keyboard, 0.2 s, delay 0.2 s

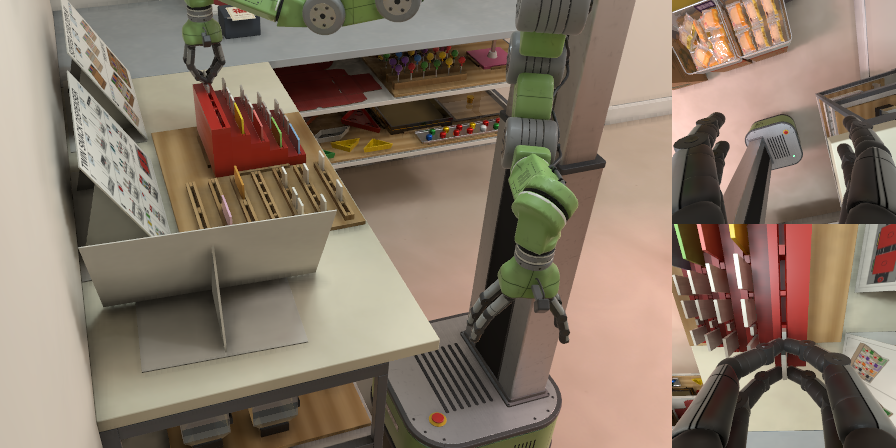R -310 838 1738, 0 100 0, -95 0 -32, 0, tips 19 -5 146, 18 6 145, -18 9 146, -18 -7 146. L 320 901 925, 0 100 0, -100 0 1, 126, tips 18 74 147, 18 -74 147, -18 -74 147, -18 74 147. Base. Camera 1872, 1 60 80, 100 -2 0

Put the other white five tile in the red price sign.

R> z14 thumb 0 -6 1 index 0 8 2 middle 0 8 2 ring 0 -8 2
